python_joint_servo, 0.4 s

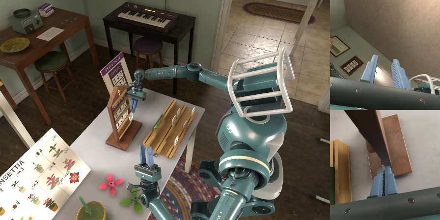R joints 87 26 -92 45 -57 72 -68, 644 -146 870, 8 57 -82, 99 -15 0, 3. L joints 57 71 -79 111 -125 -71 77, 431 222 1086, 24 -58 78, -82 30 48, 30. Torso joints 298. Base. Camera 212 730 1893, 18 -66 -73, -97 -26 0
right.servo_j([1.526, 0.446, -1.599, 0.785, -1.002, 1.248, -1.195])
right.gripper.move(0.003)
left.servo_j([0.986, 1.243, -1.381, 1.933, -2.177, -1.235, 1.340])
left.gripper.move(0.030)
torso.move(0.298)
base.move(0.000, 0.000, 0.000)

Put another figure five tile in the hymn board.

right.servo_j([1.525, 0.441, -1.598, 0.776, -1.000, 1.255, -1.205])
right.gripper.move(0.020)
